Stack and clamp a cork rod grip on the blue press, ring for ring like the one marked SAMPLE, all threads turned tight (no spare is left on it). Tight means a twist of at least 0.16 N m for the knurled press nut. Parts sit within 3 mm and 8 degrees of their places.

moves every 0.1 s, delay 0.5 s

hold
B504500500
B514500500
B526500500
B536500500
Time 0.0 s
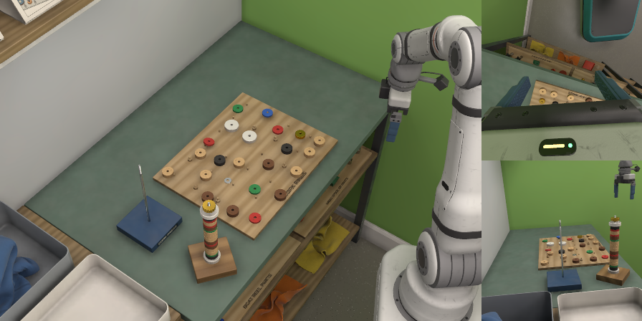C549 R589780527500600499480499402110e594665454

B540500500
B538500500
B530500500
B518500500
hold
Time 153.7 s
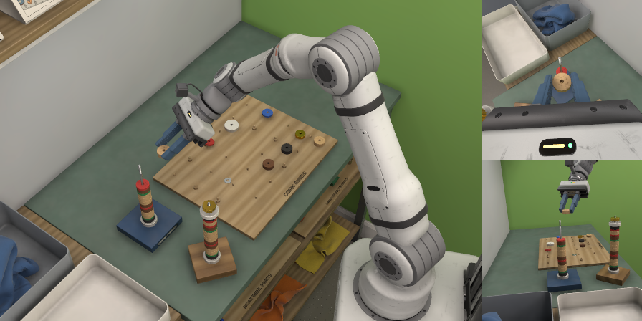C549 R448772496430565470460500592030e538674462

hold
hold
hold
R500501499
R501503499
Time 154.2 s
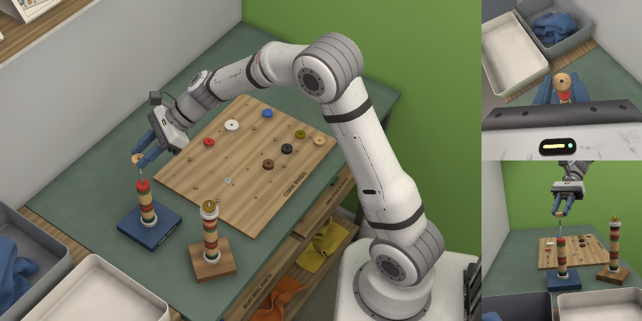C549 R436772491430564470460500592030e532676460

R501504499
R501505500
R500505501
R500505500
R500504500
R500505500
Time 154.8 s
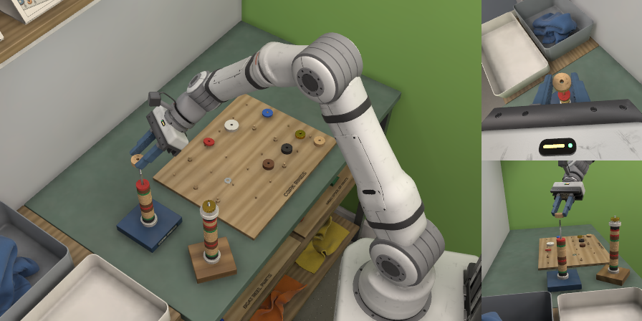C549 R436773491430564470460500592030e532677460

R500505500
R500505500
R500504500
hold
hold
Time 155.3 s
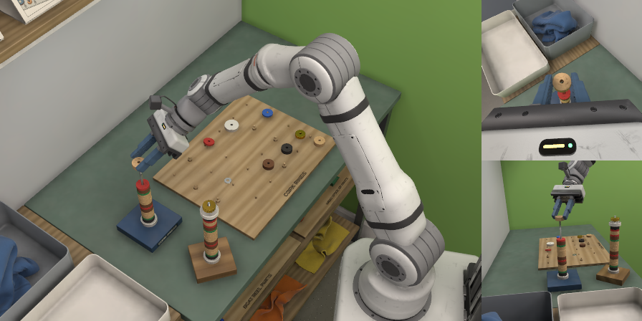C549 R436775491430564470460500592030e531677461

hold
hold
R501503500
R501507500
R500516500
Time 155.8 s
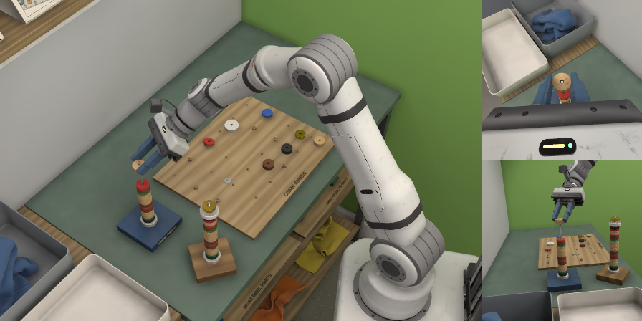C549 R436778491430564470460500592030e530678462

R500522500
R500526500
R500525500
R500519500
R500512500500500500512
R501506500
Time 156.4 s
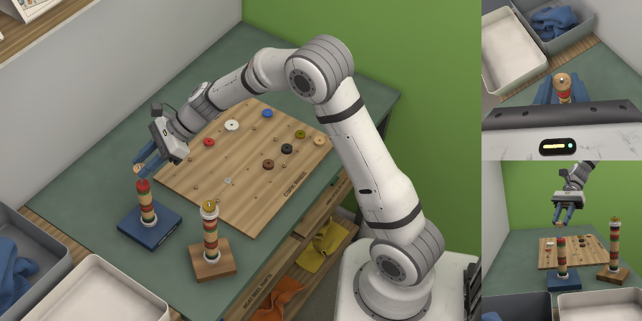C549 R436782491430564470460500592030e529679463

R501503500
R500501500
hold
hold
hold
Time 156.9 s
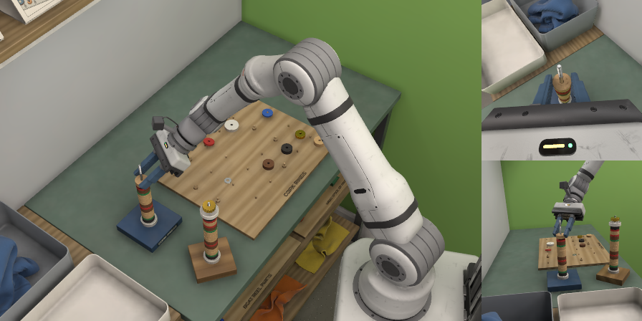C549 R436791491430564470460500592030e524684467

hold
R504499502
R509499504
R518499509
R525501515
R529506527500498500500
R528514537500496500500
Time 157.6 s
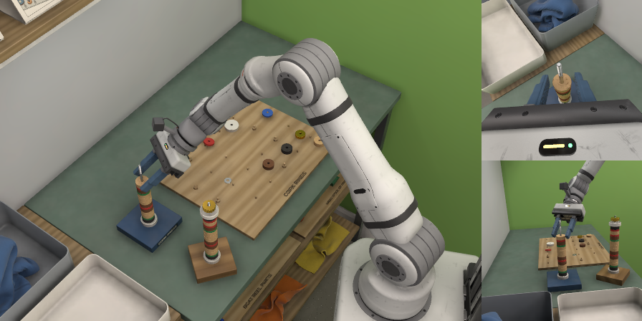C549 R436792491430564470460500592042e524685467

R524521545499495500500
R521525549499495501500
R520527550500494501500
R520527550500494501500
R520527550500494501500
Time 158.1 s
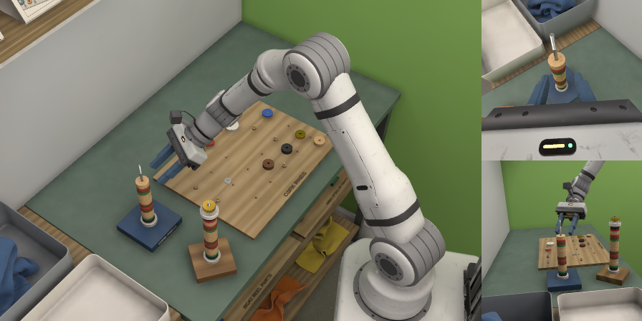C549 R447793499430564469459500591042e529684471

R520527550499495501500
R520527550499495501500
R519526550500495501500
R518525548500495501500
R517524545500495501500
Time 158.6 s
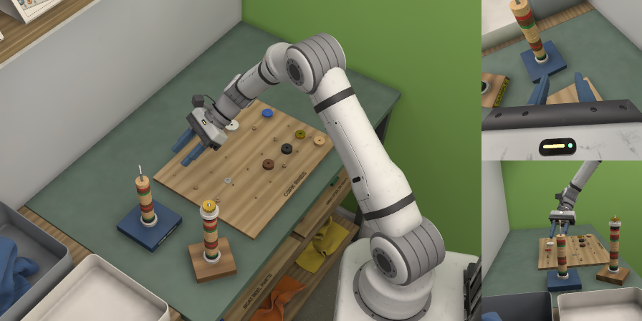C549 R458806523433563461450500587042e531699490

R515521538500495501500
R512516531
R508511521500498500500
R505507513500499500500
R502503505
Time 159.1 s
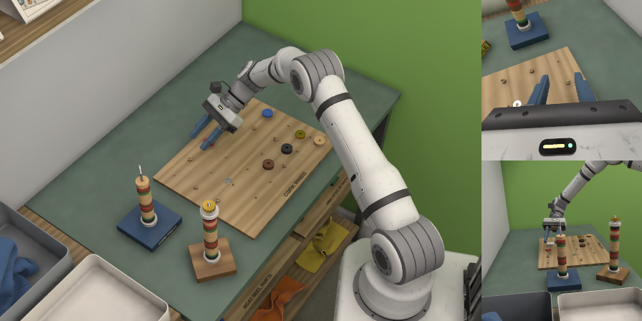C549 R468819547436561454442500581042e535722507

hold
R500499500
hold
hold
R500504500
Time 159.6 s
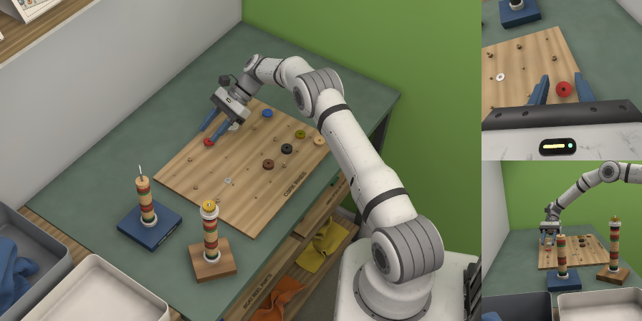C549 R472825559438560450438500578042e538741514

R500508500
R500513500
R500514500
R500513500
R500510500
hold
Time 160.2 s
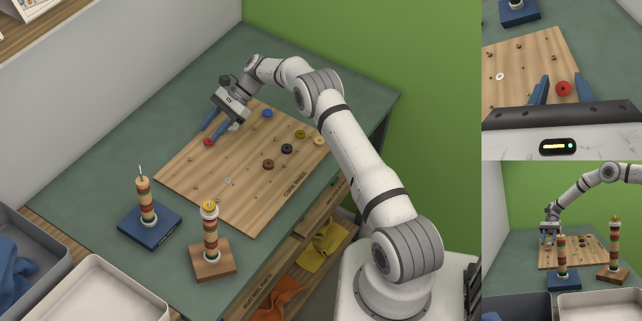C549 R473826559437560451438500579042e538742514

hold
hold
R500500500500500500460
R500500500500500500460
R500500500500500500460
